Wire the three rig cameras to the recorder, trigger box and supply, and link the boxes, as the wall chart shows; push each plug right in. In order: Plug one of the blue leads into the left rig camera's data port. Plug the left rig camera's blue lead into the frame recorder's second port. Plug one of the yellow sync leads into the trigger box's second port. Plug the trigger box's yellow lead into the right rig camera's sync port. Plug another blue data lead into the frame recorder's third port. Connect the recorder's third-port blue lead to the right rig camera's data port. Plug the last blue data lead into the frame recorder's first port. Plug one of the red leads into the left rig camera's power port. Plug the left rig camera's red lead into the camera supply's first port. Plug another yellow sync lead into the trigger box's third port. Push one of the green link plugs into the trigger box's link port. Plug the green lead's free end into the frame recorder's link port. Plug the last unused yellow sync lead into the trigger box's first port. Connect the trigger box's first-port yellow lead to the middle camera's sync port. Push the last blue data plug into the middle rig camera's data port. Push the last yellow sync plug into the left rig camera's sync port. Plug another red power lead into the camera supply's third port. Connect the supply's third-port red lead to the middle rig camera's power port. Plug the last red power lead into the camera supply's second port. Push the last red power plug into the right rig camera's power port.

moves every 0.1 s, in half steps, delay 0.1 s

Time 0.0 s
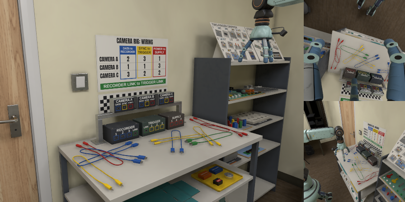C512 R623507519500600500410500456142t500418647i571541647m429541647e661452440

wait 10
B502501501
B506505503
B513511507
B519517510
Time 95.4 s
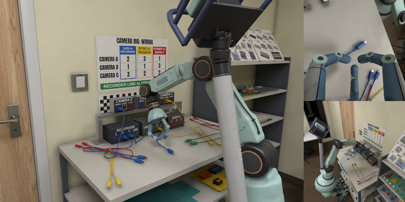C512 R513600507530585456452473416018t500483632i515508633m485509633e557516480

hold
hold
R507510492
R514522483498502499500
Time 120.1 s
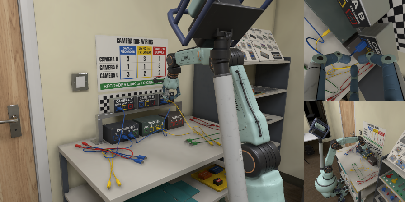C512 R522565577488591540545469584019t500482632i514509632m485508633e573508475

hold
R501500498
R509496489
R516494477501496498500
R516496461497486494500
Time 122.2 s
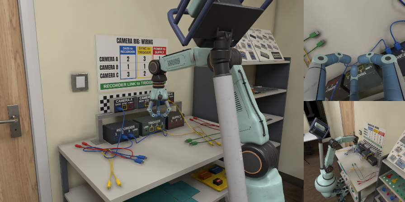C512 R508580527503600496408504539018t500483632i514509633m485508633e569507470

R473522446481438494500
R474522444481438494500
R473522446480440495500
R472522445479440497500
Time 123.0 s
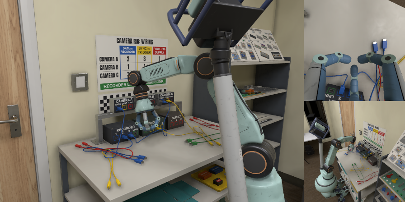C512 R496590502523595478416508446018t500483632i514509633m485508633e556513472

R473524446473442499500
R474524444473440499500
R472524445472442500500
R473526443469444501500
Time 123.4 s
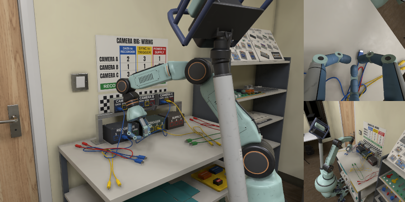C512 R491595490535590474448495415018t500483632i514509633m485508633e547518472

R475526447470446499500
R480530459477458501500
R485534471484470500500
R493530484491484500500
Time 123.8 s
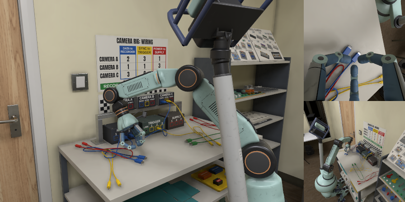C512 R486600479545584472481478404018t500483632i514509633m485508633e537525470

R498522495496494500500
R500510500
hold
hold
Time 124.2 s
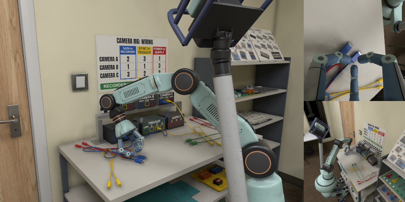C512 R485605476549582471492472404018t500483632i514509633m485508633e534528470

hold
R499500497506502510500
R498498495513502521500
R498494492522500533500
R494496490529500546500
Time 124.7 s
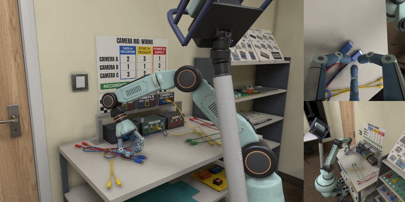C512 R484606476544586473492474404018t500483632i515509633m485508633e538524469

R497502489528500548500
R498510492524500543500
R498518496517500530500
R498522499509500517500
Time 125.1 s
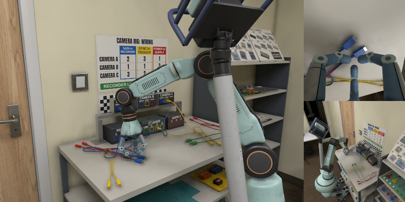C512 R482607475511599494498494400018t500483632i515509633m485508633e555511463

R498518499504500509500
R498510496
R497504494
R495502493
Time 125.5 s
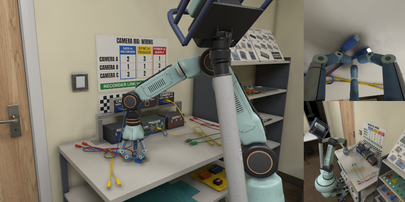C512 R482610474502600498498498400018t500483632i515509633m485508633e558509462

R494500490
R494498490499500497500
R495492493497500494500
R498484496493500489500
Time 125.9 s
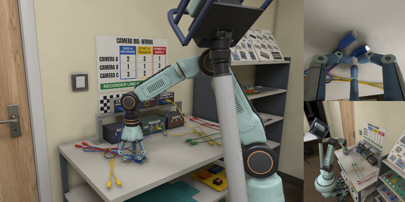C512 R481610472503600498498498400018t500483632i515509633m485508633e557510462

R501480503486500476500
R502480508481502464500
R505490516475502456500
R508498518472500452500
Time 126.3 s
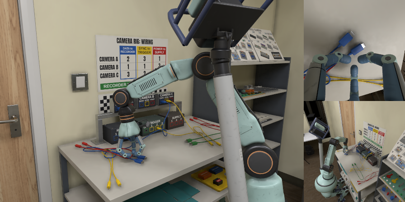C512 R481607472516598491497491400018t500483632i515509633m485508633e549514464

R507502516474500460500
R504504509482500471500
R502502504490498485500
hold
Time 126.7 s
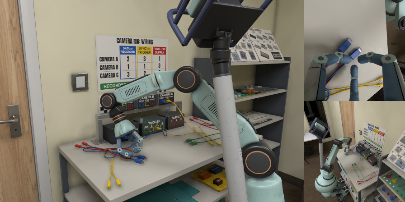C512 R483606475546585472491474404018t500483632i515509633m485508633e535526469

R502500501
hold
hold
hold
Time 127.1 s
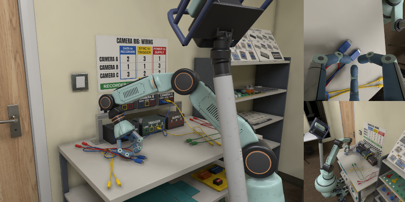C512 R483606475548583471491472404018t500483632i515509633m485508633e534528470

R499510497
R498520496500498500500
R498528495500496500500
R498530495500496500500
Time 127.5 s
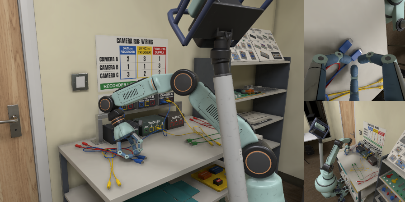C512 R483609475548583472492472404018t500483632i515509633m485508633e533528470

R499524497
R500514500500498500500
Rt500499501
Rt500498502
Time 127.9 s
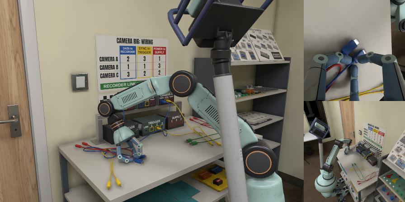C512 R483612474549583473494473404017t500485631i515509633m485508633e532530470

R499506497t500497503
hold
Rt500503502i496497500m505498500
hold
Rt500504501i496497500m505498500
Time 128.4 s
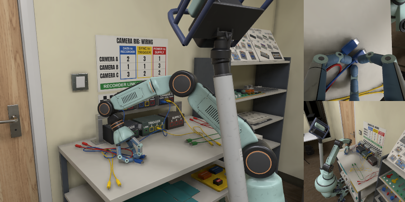C512 R483612474549583473494473404017t500485632i514509633m485508633e532530469

Rt500504500i495498500m505497500
Rt500504500i495498500m504497500
R501508498t500502501i499500500m500499500
Rt500502499i497498498m504497497
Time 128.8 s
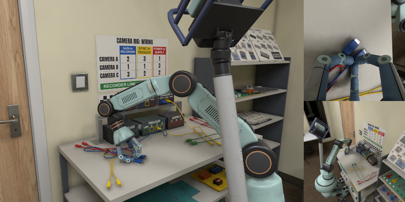C512 R483612474549583473494473404005t500490633i509505633m490506634e532530469

Rt500504497i494496496m507496495
hold
Rt500504497i494496496m508495494
Rt500505497i496497497
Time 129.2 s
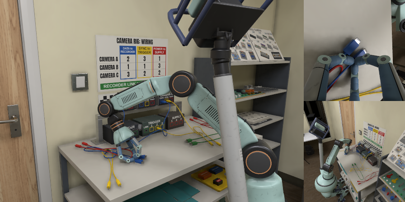C512 R483613474549583473494473404002t500491632i506504631m492506633e532530470

R499504497
R499498497i496498498
R502490497
R501482498
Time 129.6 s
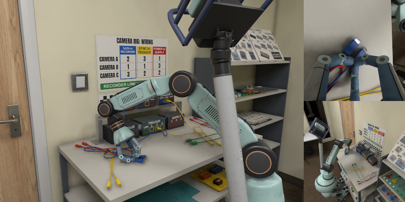C512 R483613474549583473494473404001t500491632i506503630m492506633e532530470

R500474500t500503498i498499499m505495496
R500468500
R500470500
R500478500
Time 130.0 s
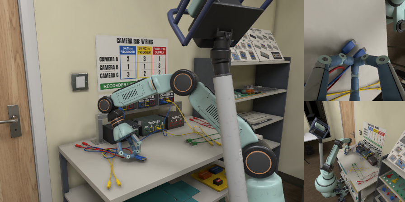C512 R483607474549583473494472404001t500491632i506503630m492506633e533528469

R500490500
hold
hold
R500488500
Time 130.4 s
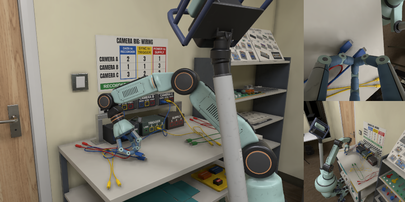C512 R483604474549583473494472404001t500491632i506503631m492506633e534527469

R499476502503504499500
R495472504512512500500
R493474508522522498500
R490482513532534495500
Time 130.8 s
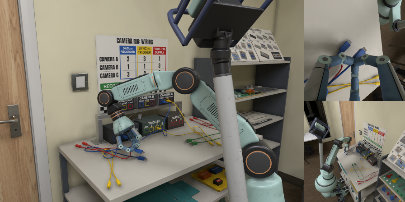C512 R483600474548584474490476404001t500491632i506503631m492506633e535526468

R487494515540544495500
R484498516544548500500t500504497i497498498m506495495
R486498517545548502500t500505497i496498498
R486498517544550504500m507494494
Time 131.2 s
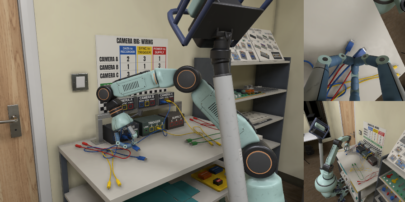C512 R480598478544589484460503408001t500491632i506503630m492506633e536525467

R485500519541550505500
R485500519542550508500
R484496516541552509500
R485490514540554514500m506495495
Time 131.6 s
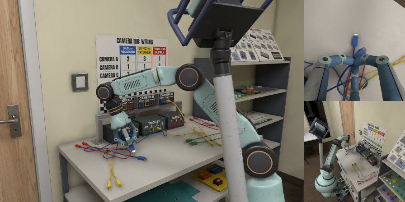C512 R477598482538592496433525430001t500491633i505503631m492506633e537523465

R485488514539552516500m507494494
R486486513536552518500
R486484513534552521500
R487482515535552524500
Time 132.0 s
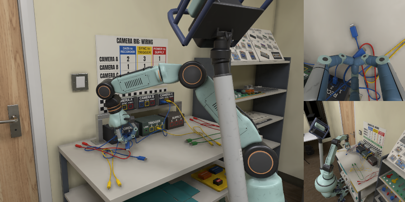C512 R473596485530595511410532472001t500491633i505503631m492506633e540520463

R488482514532552525500
R485482514530552528500
R485482514528552532500
R486484513525552533500
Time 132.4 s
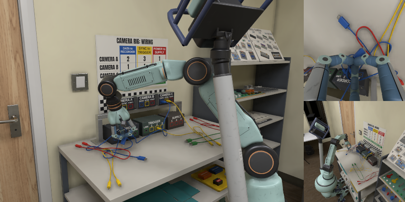C512 R469592490519594527403513521001t500491633i506503631m492506633e543517461

R485482514523552536500
R487484515521550540500
R488484516518550540500
R492492518515550543500
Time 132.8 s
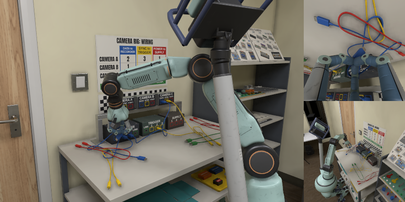C512 R466588493507592539420482557001t500491633i506503631m492506633e548514460

R495504518511548545500
R501514519509548549500
R504520521505546549500
R506524522501546551500
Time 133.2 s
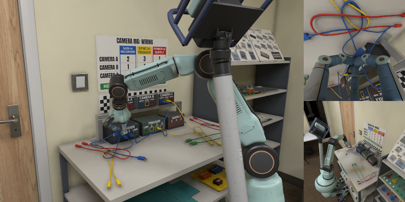C512 R464588498493588548456454577001t500491633i505503631m492506633e553511460

R506524522495544553500
R506524522491544552500
R508524523488542553500
R506524522485540551500
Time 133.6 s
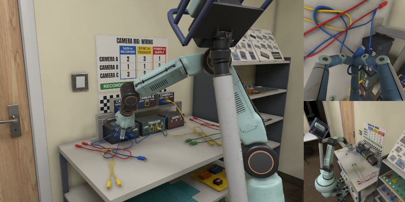C512 R465593502478583551498447585001t500491633i506503631m492506633e560508461

R506524522482536547500
R499526522484528537500
R494526522488518525500
R489526519495508513500m506495495
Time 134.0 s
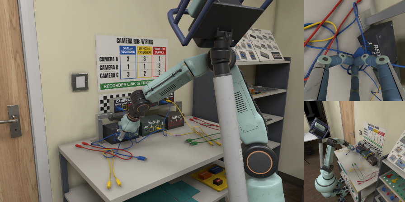C512 R465599507463578550542466584001t500491633i506503631m492506633e564507462

R488524516t500504498i497499499m505496496
R489520515
R492514509
R495504504
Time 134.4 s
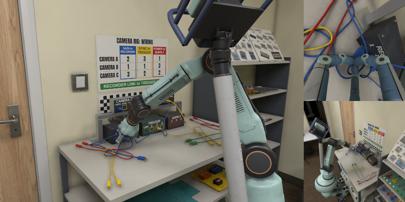C512 R463604511460577550546470583001t500491633i506503631m493506633e560508463

hold
R500500500
hold
hold
R503494495i497498498m506495495
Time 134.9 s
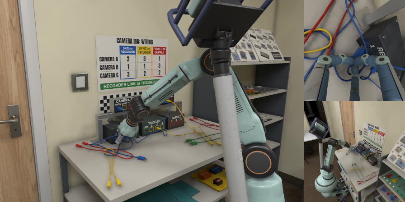C512 R462605512460577550546470583001t500491633i506503631m492506634e560509464

R507488488t500505497
R510478478
R508474470
R495476460
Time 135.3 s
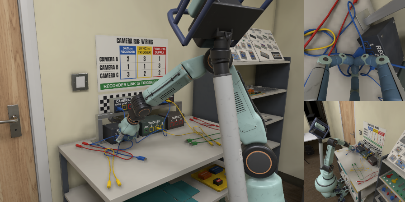C512 R464602509460577550546470583001t500491633i506503631m493506634e562507463

R483480458
R481486469
R491492483
R508502509
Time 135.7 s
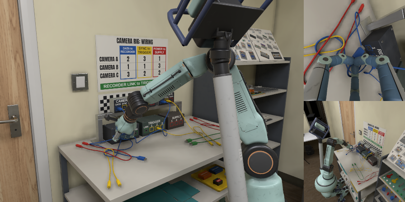C512 R461597501460577550546470583001t500491633i506503631m493506634e563507461

R522510531
R518518538
R506522533
R496524528
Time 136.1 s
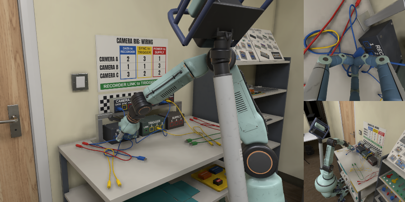C512 R464599506460577550547470583001t500491633i506503631m493506634e564507461

R492522523
R491518516
R494512510
R497504505
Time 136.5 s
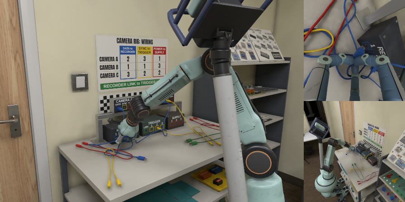C512 R463604511460577550546470583001t500491633i506503631m493506634e560508463

hold
hold
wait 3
R497502505498504499500
R497504510498506499500
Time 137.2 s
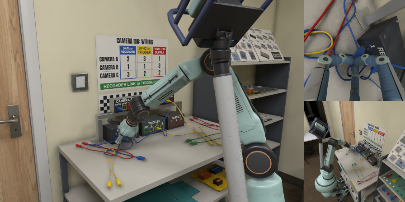C512 R462605512460577550546470583001t500491633i506503631m493506634e560509464

R498506512498506499500
R498504512498506499500
R499502511498506499500
R498502508
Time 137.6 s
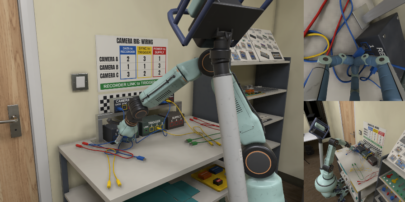C512 R462606514463578550550471582001t500491633i506503631m493506634e557510464

R499504506500502500500
R502506505
R502506505
R499506506
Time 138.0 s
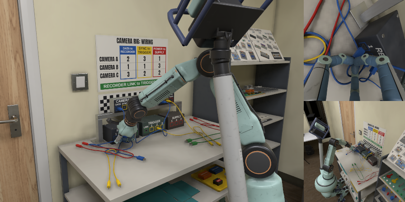C512 R462606515464578551551471581001t500491633i506503631m493506634e557510465

R497504505
R497502505
R494498506i496498497m507494494
R492498507t500506496i495498497
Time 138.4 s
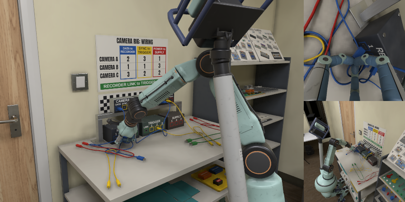C512 R462607516464578551551471581001t500491633i505503631m492506634e556511465

hold
hold
hold
hold
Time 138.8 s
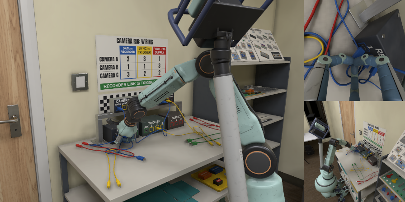C512 R461607516464578551551471581001t500491633i505503631m491506634e556511465

hold
hold
R492496502t500507495i494496496m510493492
R487494502t500508495m511493492
R488496505i493496495
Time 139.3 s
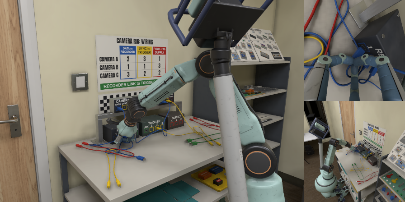C512 R461607516464578551551471581001t500491633i505503631m491505634e556511465

R492498507
R491498511
R490500513
R488500514
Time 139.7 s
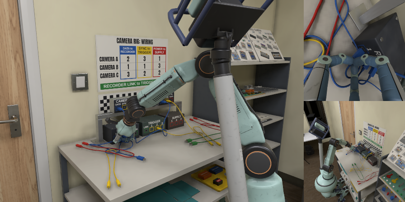C512 R460606516464578551551471581001t500490633i505503631m491505634e555511465

R488502514
R491500511
hold
hold
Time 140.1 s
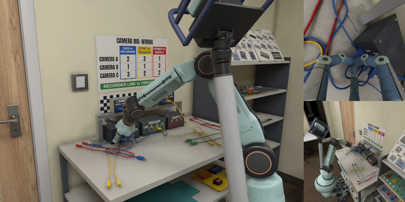C512 R459606517464578551551471581001t500490633i504503630m491505634e554512466

R494500506
R499500502
R501500498
R504500498i494497495
R505500496t500504496i497499497m507496494
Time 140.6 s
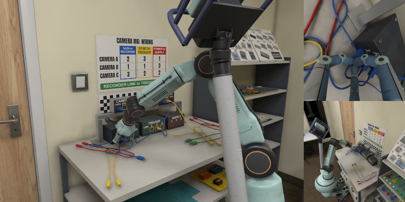C512 R460606517464578551551471581001t500490633i505503631m491505634e555511466

Rt500498498i504503500m499500497
R505498496t500493499i509505501m494503498
R506494494t500492500i509505502m492503500
R507488492m494503501
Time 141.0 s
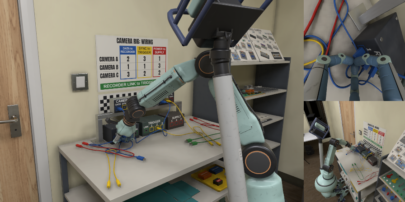C512 R460606516464578551551471581003t500489632i507504630m492505632e555511465

R507480492t500498500
R507474492
R505472491
R504482493
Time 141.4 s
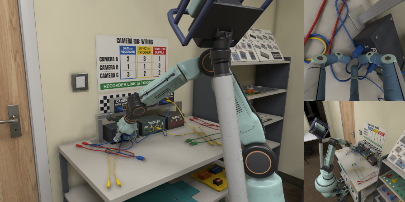C512 R462603515464578551552471581018t500483632i515508632m485509632e558509464

hold
hold
hold
R502488497
